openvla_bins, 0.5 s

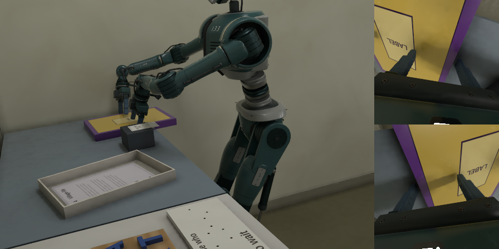R -314 -55 2116, 4 99 -11, 40 -12 -91, 85. L -231 -9 1926, -25 83 50, 34 56 -76, 85. Base. Camera 1385, -9 -95 -29

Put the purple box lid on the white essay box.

130 130 122 128 128 128 198 125 127 134 128 128 128 197 128 128 128
